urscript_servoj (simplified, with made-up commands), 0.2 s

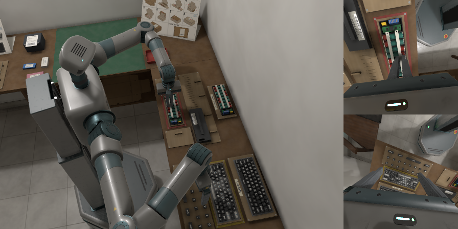R joints 44 100 -27 124 -74 100 -151, 356 -531 1050, 0 0 -100, 0 100 0, 128. L joints 82 28 -93 122 -100 88 -8, 469 73 843, 0 0 -100, -98 20 0, 9. Torso joints 666. Base. Camera 120 -959 2191, 20 57 -80, 93 -37 -4
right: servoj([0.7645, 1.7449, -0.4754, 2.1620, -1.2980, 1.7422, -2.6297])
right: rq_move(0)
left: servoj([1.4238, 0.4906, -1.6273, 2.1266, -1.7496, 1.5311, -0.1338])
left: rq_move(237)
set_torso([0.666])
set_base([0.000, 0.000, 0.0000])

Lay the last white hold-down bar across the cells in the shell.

left: servoj([1.4159, 0.4899, -1.6319, 2.1227, -1.7593, 1.5276, -0.1314])
left: rq_move(255)
set_base([0.000, 0.000, -0.0001])
